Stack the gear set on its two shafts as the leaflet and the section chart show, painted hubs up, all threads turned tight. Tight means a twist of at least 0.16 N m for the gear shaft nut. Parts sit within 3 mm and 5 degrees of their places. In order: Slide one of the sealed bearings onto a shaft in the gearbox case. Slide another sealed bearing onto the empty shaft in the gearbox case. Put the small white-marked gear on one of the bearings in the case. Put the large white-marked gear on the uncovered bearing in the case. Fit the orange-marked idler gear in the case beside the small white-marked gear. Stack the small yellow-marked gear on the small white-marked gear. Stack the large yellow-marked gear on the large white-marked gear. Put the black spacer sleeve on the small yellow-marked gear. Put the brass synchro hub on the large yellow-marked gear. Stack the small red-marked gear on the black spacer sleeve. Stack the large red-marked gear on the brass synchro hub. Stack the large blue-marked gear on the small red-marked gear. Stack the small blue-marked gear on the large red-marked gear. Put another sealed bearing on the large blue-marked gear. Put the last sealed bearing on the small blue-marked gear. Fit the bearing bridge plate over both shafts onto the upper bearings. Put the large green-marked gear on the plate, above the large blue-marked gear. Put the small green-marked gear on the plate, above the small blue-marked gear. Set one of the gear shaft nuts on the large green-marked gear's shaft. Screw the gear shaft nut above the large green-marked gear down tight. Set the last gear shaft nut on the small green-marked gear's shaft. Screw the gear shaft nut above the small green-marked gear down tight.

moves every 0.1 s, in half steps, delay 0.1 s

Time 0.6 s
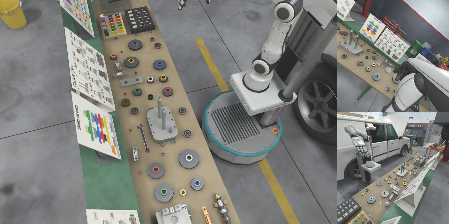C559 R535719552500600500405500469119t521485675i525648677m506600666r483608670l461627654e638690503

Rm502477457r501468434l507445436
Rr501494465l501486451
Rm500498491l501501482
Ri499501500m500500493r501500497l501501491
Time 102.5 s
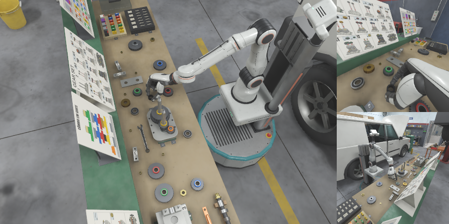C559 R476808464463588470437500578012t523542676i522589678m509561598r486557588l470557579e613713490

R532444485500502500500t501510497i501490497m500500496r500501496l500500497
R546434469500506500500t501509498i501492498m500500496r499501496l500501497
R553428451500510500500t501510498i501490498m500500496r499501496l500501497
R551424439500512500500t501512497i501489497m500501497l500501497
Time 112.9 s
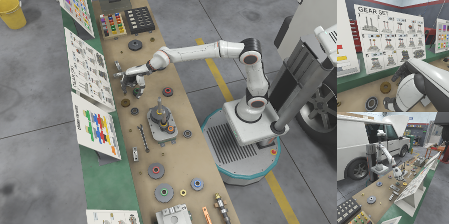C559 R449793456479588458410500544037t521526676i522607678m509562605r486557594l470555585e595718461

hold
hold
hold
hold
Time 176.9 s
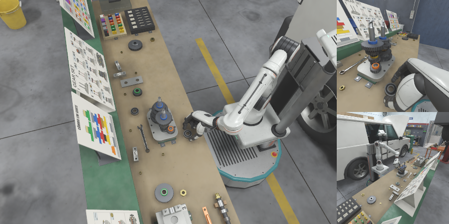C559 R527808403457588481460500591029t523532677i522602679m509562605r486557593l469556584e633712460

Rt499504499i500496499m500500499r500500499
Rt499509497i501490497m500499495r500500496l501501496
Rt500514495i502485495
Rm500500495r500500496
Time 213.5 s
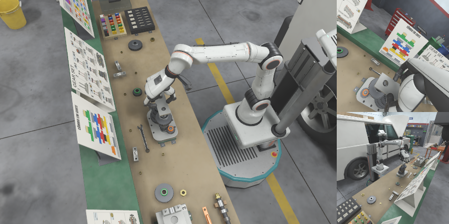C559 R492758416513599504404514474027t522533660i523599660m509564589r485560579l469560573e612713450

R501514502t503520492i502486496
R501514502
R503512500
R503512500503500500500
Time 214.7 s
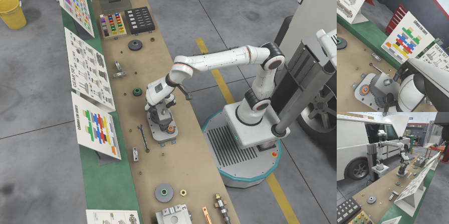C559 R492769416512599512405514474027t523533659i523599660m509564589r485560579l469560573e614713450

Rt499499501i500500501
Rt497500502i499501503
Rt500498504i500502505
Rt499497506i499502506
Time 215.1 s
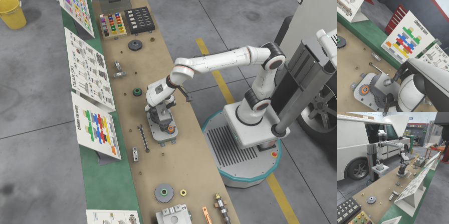C559 R492769416510599513404514474029t522532660i523601662m509564589r485560579l469560573e614713450

Rt501497507i500502507
Rt500499505
Rt498500502i500500501
Rt496502500
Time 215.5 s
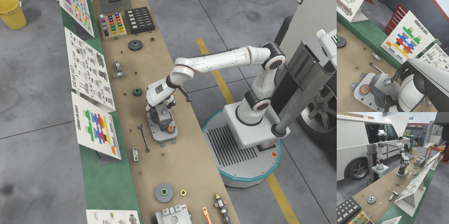C559 R492769416511599513404514474034t522528668i522604670m509564589r485560579l469560573e614713450

Rt498501499r501500500l499500500
Rt500501499
hold
Rt502500500
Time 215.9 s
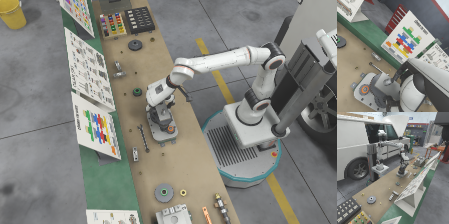C559 R492770416511599513404514474033t520529668i522604669m509564589r486560579l467560572e614713450

Ri500499499r499500500l501500500
Rt502500500
R503488500t501500500
R503474500500500503500
R504460502497500515500t500499501
R508456504493500526500
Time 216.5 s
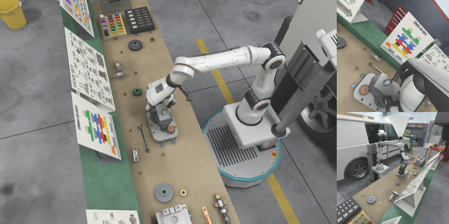C559 R492767416510599513404513474034t522529668i522603668m509564589r486560580l468560573e615713450

R508468504495500519500t500498501i500502501m500498507r500500504l501499502
R504488502498500507500t500498500i500504501m500499508r500498505l502496505
Rt500498499m500500508r500497510l502497509
Ri500503500m500500508r500500506l501499505
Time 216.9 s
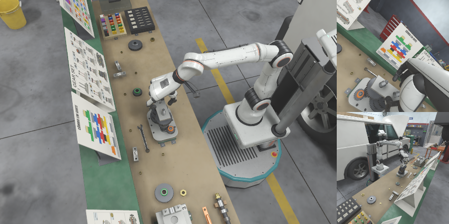C559 R492761416497599510404500474035t521527669i522605669m509562595r486560583l469558575e623712453

Rt500499499m500499507r500500505l500500503
Rm500499506r500500503l500500502
R501500502r500498504
Rr500500503l501500502
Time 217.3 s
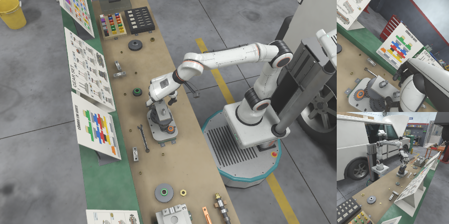C559 R492761416497599510403500474038t522525668i522608669m509562604r486558590l469556581e623712453

R500500503r500500502l501500502
Rr500500501
Rl500499502
hold
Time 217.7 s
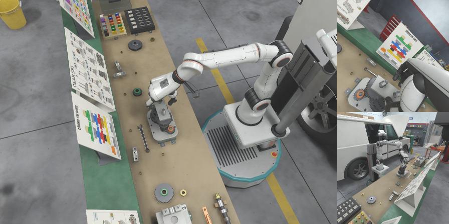C559 R492761416497599510403500474038t522525667i522608669m509562605r486557594l470555584e623712453

Rt500498501i499502501
Rt501490505i499512506
Rt503479509i499526509
Rt498471508i501529507
Rt497472503i501523502
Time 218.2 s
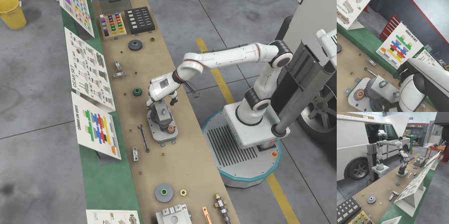C559 R492761416497599510403500474065t523509675i520629678m509562605r486557594l469555585e623712453

Rt499481499i501514498
Rt501490498
hold
Ri500503499
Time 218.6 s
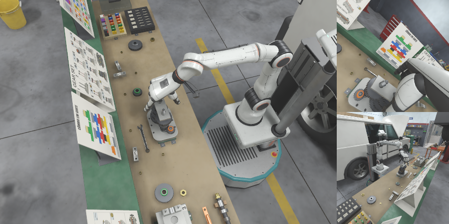C559 R492761416497599510403500474098t522485675i521646677m509562605r486557594l469555585e623712453

hold
R504496492t500506501i500493501
R504494476t500512501i500488501
R505496455497498500500t500514501i500488501
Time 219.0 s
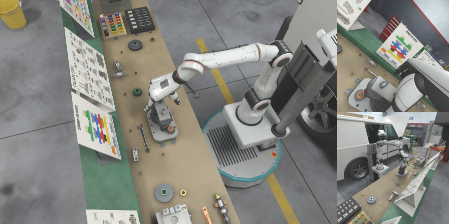C559 R492761415497599510403500474092t522488676i521641679m509562605r486557594l469555585e623712453

R509502434496496498500t500513500i500493499
R513510419492494496500t500506500i500498499
R514516410485492497500t500505500i500496500
R513520406479490493500t500505500l501500500
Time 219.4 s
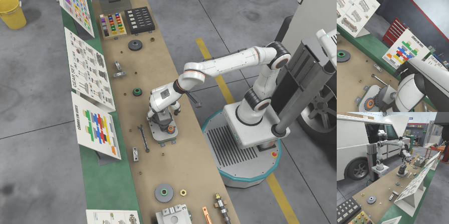C559 R494762399499600506404501470074t522502676i522632678m509562605r486557594l469555585e620712451

R511522405475488491500t500513501i500489501m500500497r500500497l501501497
R511526407473486491500t500503500i500498500m499500500r500499500l501500500
R511530407471484489500t500497500i500501500m500500501r500500501
R509534409471486489500i500505499m500500502
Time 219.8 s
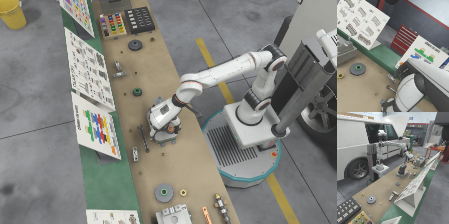C559 R497768376506599489408501461062t522510677i522625679m509562604r486557593l470555584e615713448

R508538410471486489500
R509544411473486488500
R509550414474486487500
R507552418476488489500
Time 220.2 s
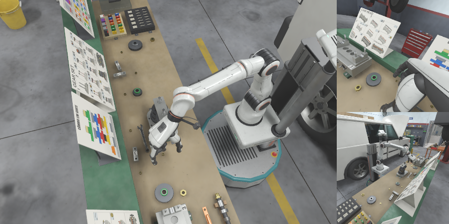C559 R499777355517595473413501451069t522505677i522629678m509562605r486557594l470555585e607715443

R506552424480492490500
R508546435484494492500
R506540449488496494500
R504532466
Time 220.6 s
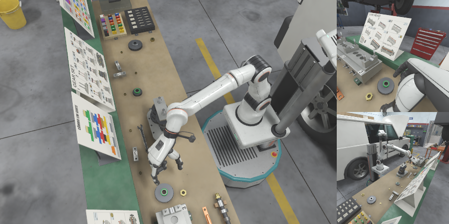C559 R500788338526589464417502444069t522505677i522629678m509562606r486557594l470555585e598718437

R504526479
R502514493
hold
hold
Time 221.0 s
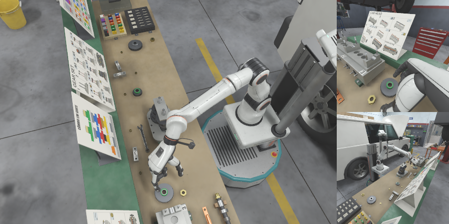C559 R501793334527589462417501444069t522505677i522629678m509562606r486557594l470555585e596720434

R500498503498500501500
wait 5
R501496502
hold
hold
hold
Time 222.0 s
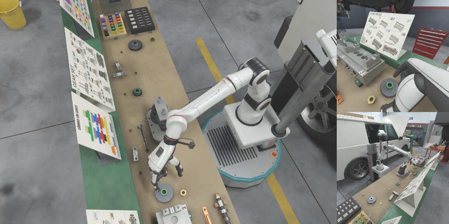C559 R501793334526588461417500444069t522505677i522629678m509562606r486557594l470555585e596720434

R493506491t500503500i500496500r500500499
R484518480t500507501i500492501m500500497r500500497l500501498
R479536470t500501500i500499500m499500500r500500499l500501500
R478544469m500500501r500500501
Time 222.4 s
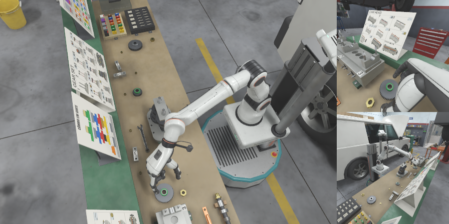C559 R498796331526589462417500444063t522509677i522623678m509562604r486557592l470556584e593721432

R484548477l500500501
R492544486i500501500
R496530495
R500520500
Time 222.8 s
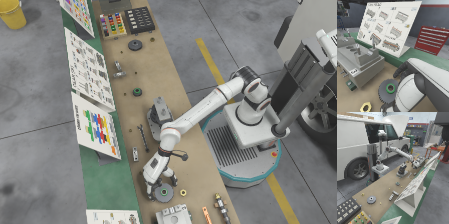C559 R495807326527588462417501444067t522506677i521627678m509562606r486557594l469556585e587726427

hold
R502502503
Rt499500500
hold
Rt499503500i500497500
Rt499508500i500491500
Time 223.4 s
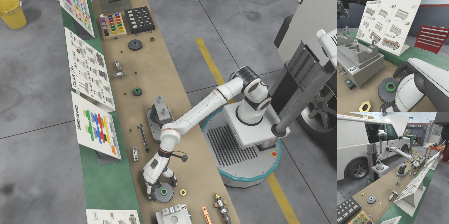C559 R495809326526588461417500444067t522506677i522627678m509562606r486557594l469556585e587726427

Rt499512500i500488500
Rt499512500i499488500
Rt499503500i500499500
Rt500508500i501490500m500500498r500500498l501500498
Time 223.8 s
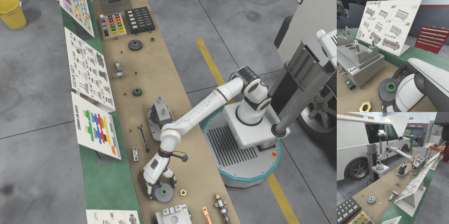C559 R495808326526588461417500444055t522514677i521619678m509562606r486557594l469556585e587726427

Rt500520498i502478498m500499495r500500496l501500496
Rt501529497i503469496r500500496
Ri502470496m500500495r500500496l501501496
R501500502t500531496i502467495m500500495r500500496l501501496
R501496502r500500496
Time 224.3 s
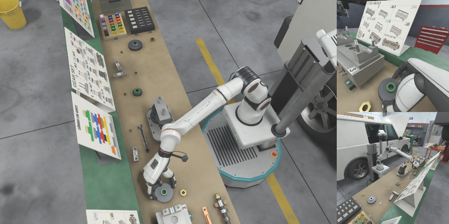C559 R495808326526588461417500444052t523515677i522617678m509561600r486557589l470557580e587726427

R502486503m500500496r500501496l500501497
R501474507m500500496r500501496l500501497
R500454513
R499440521t504532495m500500496r499501496l500501497
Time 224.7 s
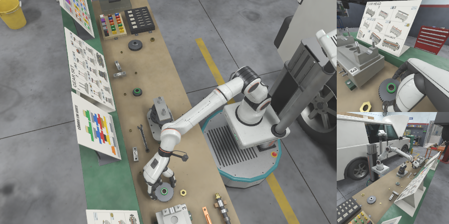C559 R495806326526589462417501444052t520515677i520616678m509561594r486557584l470558576e587726427

R500434538
R499434554499498498500m500501497r499502498l500501498
R497430571499494498500
R497430581500492500500m500502498r500502499
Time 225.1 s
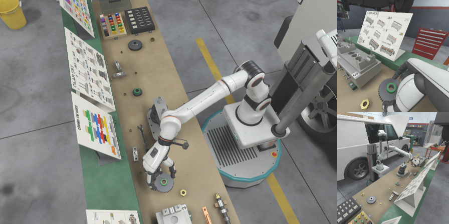C559 R495793336526588461417500444052t520515677i520616678m509562590r486559581l469559573e591722432

R498428585500492500500
R498428588502492499500r500502499l500500499
R496426592502490499500
R498426591500490497500
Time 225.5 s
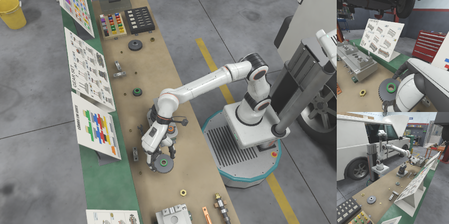C559 R494778354528588463420499439053t520515677i520616678m509564589r486561580l469559572e596719440

R498428591500490497500
R498430588502488499500
R498428591502488499500
R499428592500490497500
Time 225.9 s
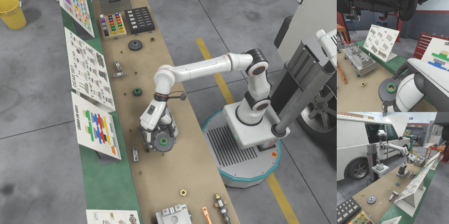C559 R494764374530588465425499434053t521515677i520616678m509564589r486561579l469559572e597717446

R499432592500490497500
R496436592502490499500
R496440592502492499500
R500450587500494497500
